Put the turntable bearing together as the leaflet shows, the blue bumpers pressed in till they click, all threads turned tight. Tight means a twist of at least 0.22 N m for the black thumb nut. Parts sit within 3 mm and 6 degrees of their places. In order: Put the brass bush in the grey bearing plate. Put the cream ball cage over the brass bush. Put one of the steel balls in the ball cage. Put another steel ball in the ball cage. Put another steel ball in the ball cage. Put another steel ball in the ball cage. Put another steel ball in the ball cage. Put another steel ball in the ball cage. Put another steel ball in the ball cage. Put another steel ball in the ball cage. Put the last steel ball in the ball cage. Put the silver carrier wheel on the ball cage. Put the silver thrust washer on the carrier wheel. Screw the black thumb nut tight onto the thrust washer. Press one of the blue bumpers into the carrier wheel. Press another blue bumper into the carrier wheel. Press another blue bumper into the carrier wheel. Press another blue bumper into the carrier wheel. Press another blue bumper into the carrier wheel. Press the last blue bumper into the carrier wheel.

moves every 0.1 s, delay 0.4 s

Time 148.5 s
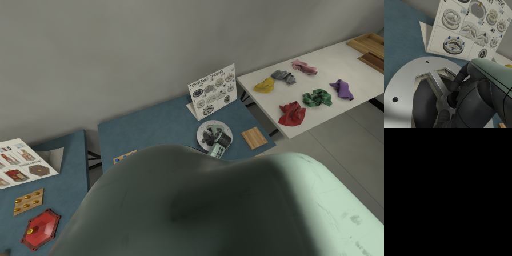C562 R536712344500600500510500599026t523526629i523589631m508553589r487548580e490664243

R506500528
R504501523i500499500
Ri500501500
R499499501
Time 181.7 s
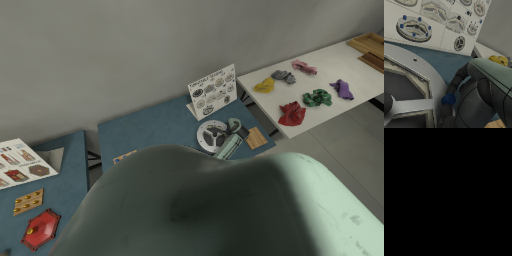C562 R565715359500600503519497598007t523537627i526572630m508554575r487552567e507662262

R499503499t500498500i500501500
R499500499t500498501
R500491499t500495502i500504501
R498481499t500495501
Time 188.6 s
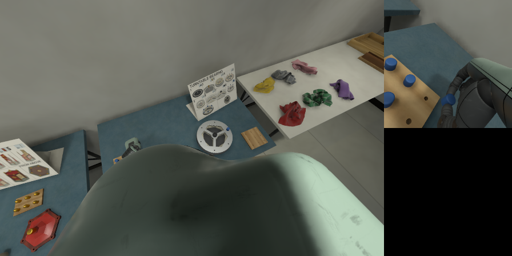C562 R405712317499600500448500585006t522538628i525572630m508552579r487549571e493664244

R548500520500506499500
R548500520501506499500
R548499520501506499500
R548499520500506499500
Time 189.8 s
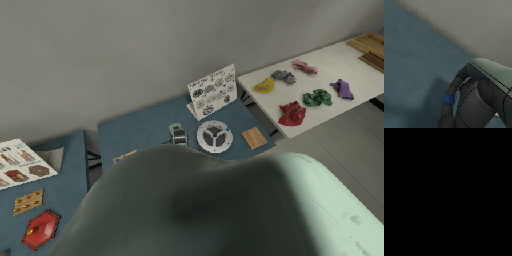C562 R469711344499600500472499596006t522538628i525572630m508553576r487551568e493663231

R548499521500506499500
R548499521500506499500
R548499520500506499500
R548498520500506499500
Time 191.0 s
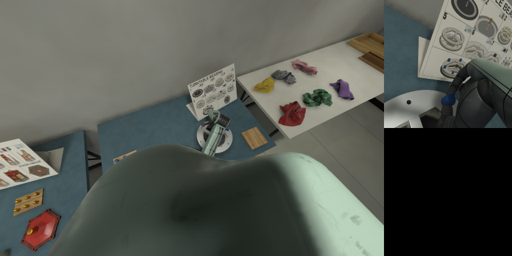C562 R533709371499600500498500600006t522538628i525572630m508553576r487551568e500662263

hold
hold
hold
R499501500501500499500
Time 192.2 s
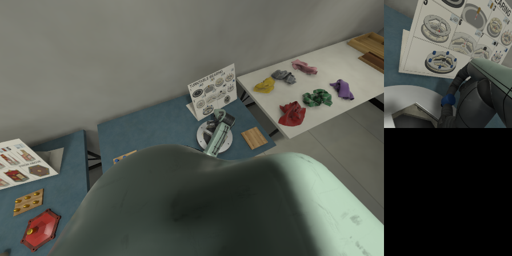C562 R541711374500600502502498600006t522538628i525572630m508553576r487551568e504661268

R501505499
R501506500
R501508500500500500500t503514494m500501499r500501500
R501510500
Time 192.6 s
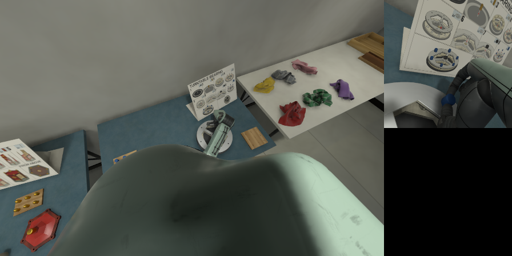C562 R541714374500600502502498600006t522538628i525572630m508553576r487551568e504661268

R500511499
R499511499
Rt501515494
hold
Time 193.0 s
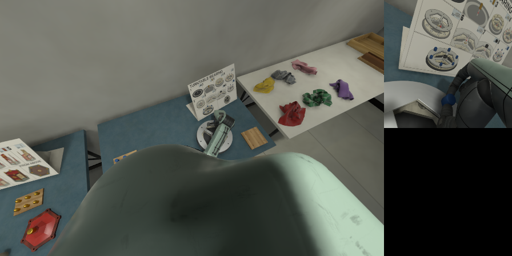C562 R542714375500600503502497600007t523537628i525572630m508554576r487551568e504661268

hold
R499509499t501510496i501491496
R499507499t500502499i500497499
R499505499t500499500i500500501
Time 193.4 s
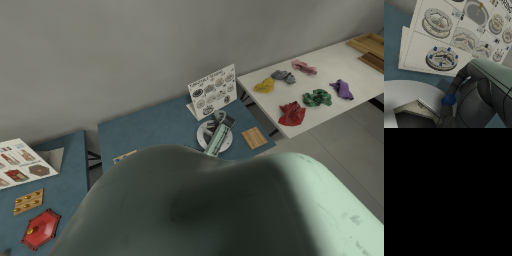C562 R542715375500600504502496600007t523537627i525572629m508554576r487552568e504661269

R499503499i500501500
R499502500t500498500
R499499499t500498500i500501500
R500489499t500495500i500504500
R498480499i500504500
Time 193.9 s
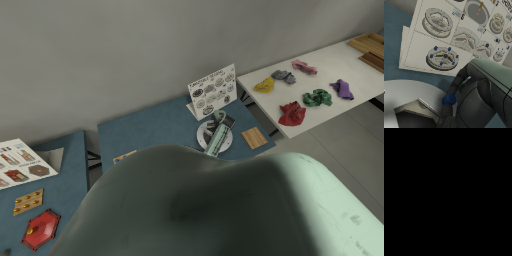C562 R542715375500600503502497600008t523537627i525573630m508554576r487552568e504661268

R487480496500498500500t500498500m500500501r500499501
R473484491500495500500t500501501i499503501m500499506r500498506
R461491487499493500500m500498509r500497508
R453497484499491500500i499502501m500498509r500498508
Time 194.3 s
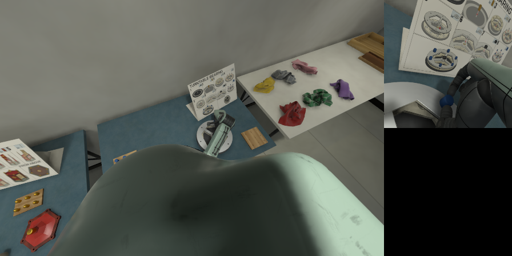C562 R542711374500600503502497600013t522533627i525576629m508554576r487552568e504661267

R450501483500491500500i499501500m500500507r500499506
R450501483500491501500t500500501m500500505
R450501483499490501500r500500502
R450501484499490501500r500500501
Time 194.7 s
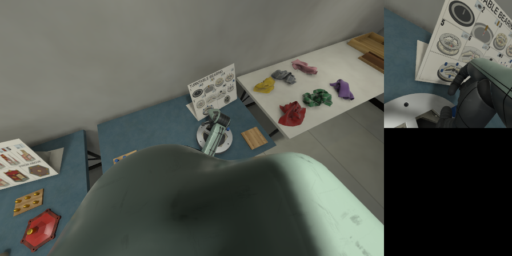C562 R528705370501600502494498600014t522533628i524580630m508552583r487549574e500662263

R450501484500491501500
R451500483500491501500
R450500483500491501500
R450501484500491501500
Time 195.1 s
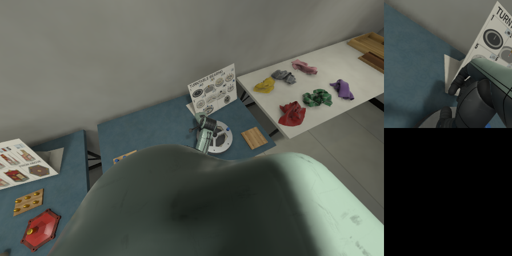C562 R506706362501600502479498598014t522533629i523580630m508552589r487548579e493664252

R451501484499491501500
R451500483499491501500
R451501481500490501500
R452502479500490501500
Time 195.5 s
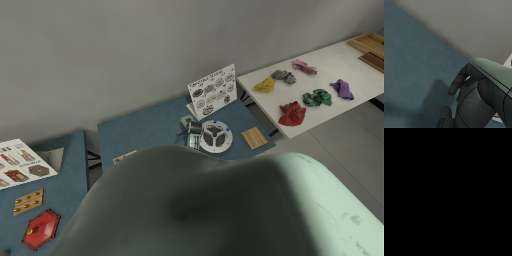C562 R484706354501600502466498594014t522533629i523580630m508552589r487548579e491664243

R453503476499491501500
R455503473499491501500
R456503471500491501500
R457504471500491501500
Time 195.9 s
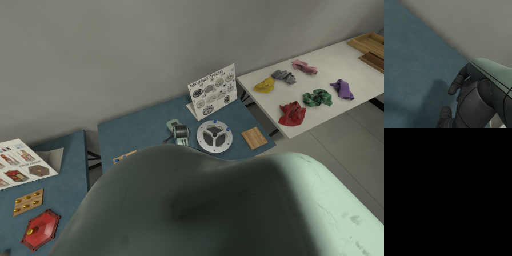C562 R462706346501600502453499588014t522533629i523580630m508552589r487548579e492664237

R457504470499491501500
R457504470499491501500
R457504470499490501500
R457505470499490501500
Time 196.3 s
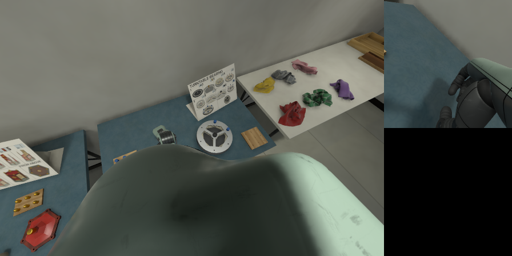C562 R442707334501600502442499581014t522533629i523580630m508552589r487548579e496663233

R456504470499491502500
R456504470499491502500
R456504470499491501500
R457504471499491501500
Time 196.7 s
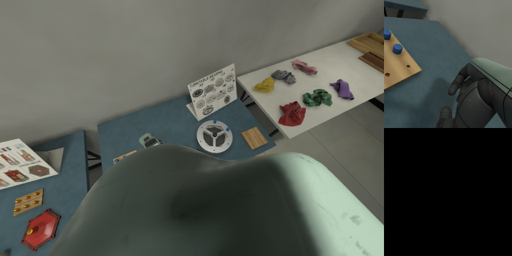C562 R423709320501600501431500572014t522533629i523580630m508552589r487548579e499663234

R459504472499491501500
R462503474499492501500
R470502480499494501500
R479501486499495501500
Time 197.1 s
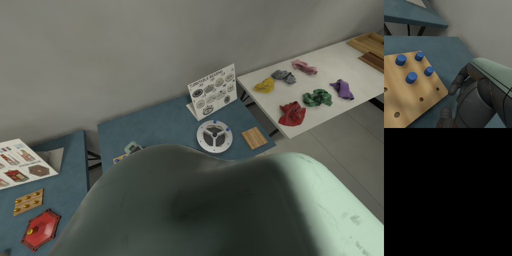C562 R404711307501600501421500562014t522533629i523580630m508552589r487548579e499664239

R489501493
hold
R500500500
hold
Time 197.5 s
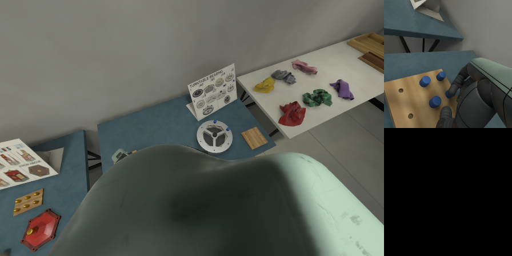C562 R389712296501600501415500553014t522533629i523580630m508552589r487548579e493664244

R500502500
R500512500
R500521500
R500523501
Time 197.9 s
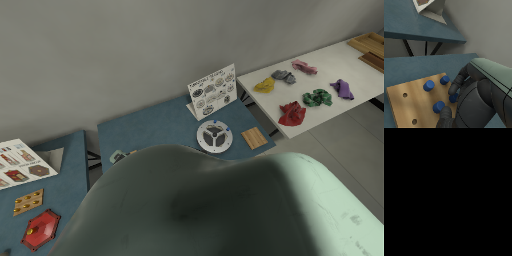C562 R387712295500600500414500552014t522533629i523580630m508552589r487548579e492664244

R500519501
R500510500
hold
Rm500501501
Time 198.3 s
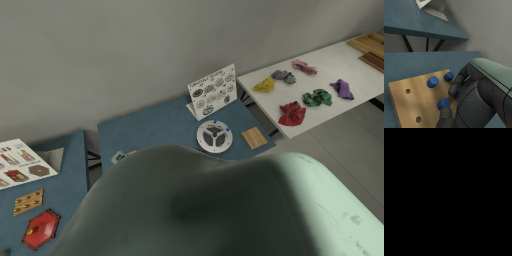C562 R387718295500600500414500552014t522533629i523580630m508552589r487548579e492664244

hold
Rt500502499i500499500
Rt500505500i500495501
hold
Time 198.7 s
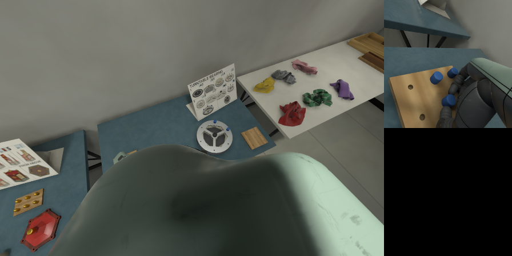C562 R387722295500600500414500552015t522533629i523580630m508552589r487548579e492664244

Rt500503500i501495500
Rt500497500i501494500
Ri500497500
Rt501503498i501495498m500500498r500500499
Rt501512495i501492495m500499496r500500497
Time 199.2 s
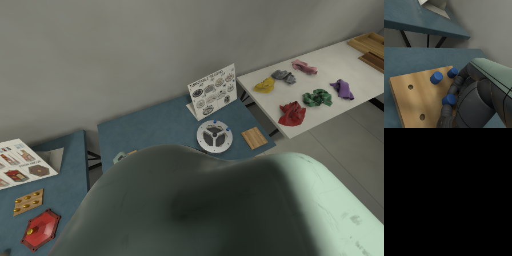C562 R387722295500600500414500552009t522537629i523576631m508553590r487548579e492664244

R500499500t502516493i503487492r500500496
R500490500m500500496
R502480501t501515494i503485492m500500496r500500497
R510477508500502500500m500500496r500500497
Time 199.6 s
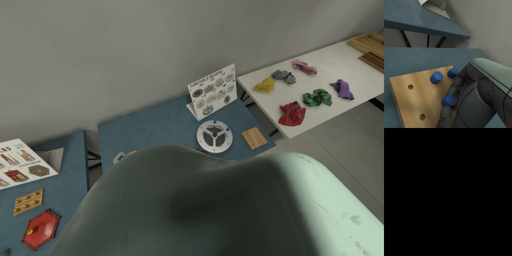C562 R387722295500600500414500552008t523536628i524572631m508553589r487548579e492664244

R520481516500505500500m500500496r500500497
R530488523500507500500m500500496r500501497
R538495528500508499500m500500496r500501497
R540497531500508499500
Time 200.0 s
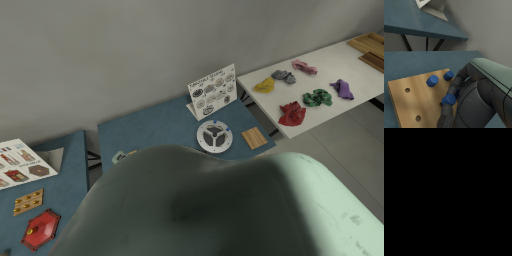C562 R388716296500600500415500552006t522538628i525572630m508552583r487548574e493664244

R540498531500508500500m500501497r500501497
R540498531500509500500
R540498530500509499500
R540498530501509499500m500501499r499502499
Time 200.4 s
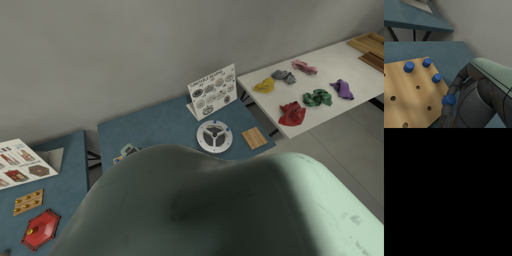C562 R403712307500600500421500561006t522538628i524572630m508552578r487549571e497664241

R541498531501509499500
R541498532501509499500
R540497532501509499500
R541498529500509499500
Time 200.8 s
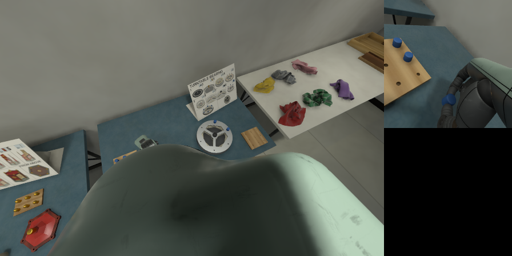C562 R420711320499600499429500571006t522538628i524572630m508553576r487550568e498664236

R543498527500509499500
R545499524501509498500
R546500520501509498500
R548500517500509499500
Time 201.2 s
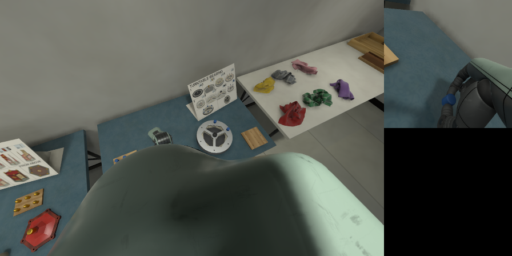C562 R439709334499600500440500580007t522538628i524572630m508554576r486552567e496664235

R548500516500509499500
R548500516501509499500
R548500516500509499500
R549500516500509499500
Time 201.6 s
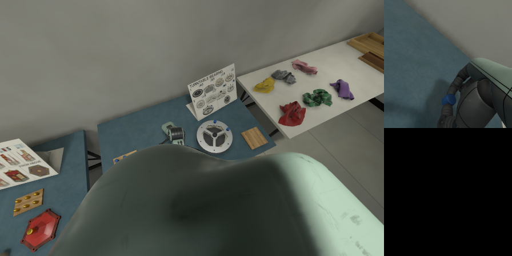C562 R459709344499600500451500587007t522538628i524572630m508554576r486552567e493664236

R549500516500509498500
R549501516500509498500
R548500516500509499500
R546500516500508499500
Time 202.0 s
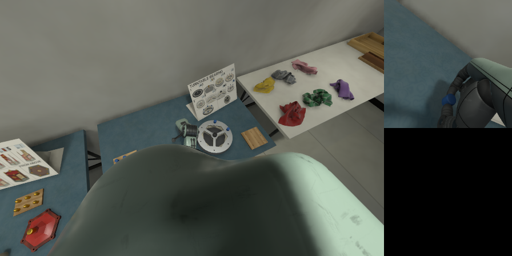C562 R481709351499600500463500593007t522538628i524572630m508554576r486552567e491664239

R542500514500507499500
R534500511500506499500
R524500508500505499500
R512500504
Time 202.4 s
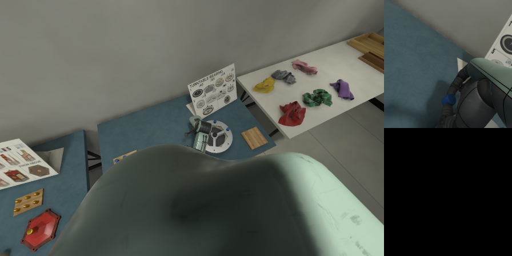C562 R502709358499600500476500597007t522538628i524572630m508554576r486552567e492664247

hold
hold
hold
R500501501501500499500
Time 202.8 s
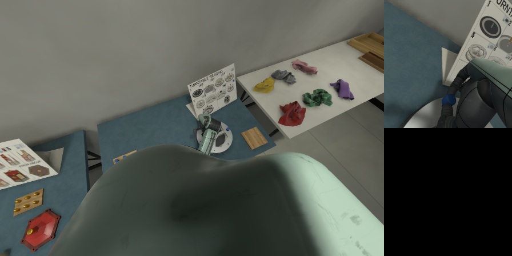C562 R515709362499600500484500599007t522538628i524572630m508554576r486552567e495664254

R501503501502500500500
R501505501502500500500
R501506500502500500500t503514494
R500506500
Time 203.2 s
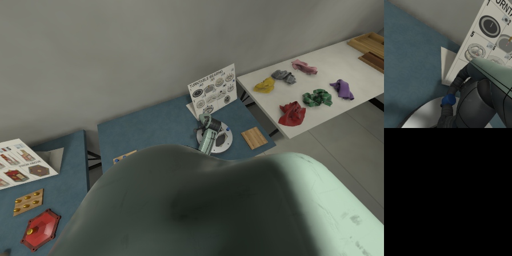C562 R516709363500600500484500599007t522538628i524572630m508554576r486552567e495664254

R500505500
R500505501
R500505500
R500505500
